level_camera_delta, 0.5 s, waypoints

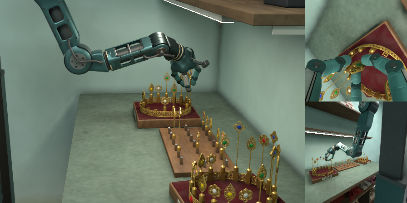R 138 384 1540, 25 86 45, -84 43 -35, 21, tips 0 -19 152, 17 10 153, -16 9 152. Base. Camera 534, 0 28 96, 100 -1 0

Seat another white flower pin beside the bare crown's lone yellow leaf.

R500443479498504504499t500500500i500500500m500500500 B500500500
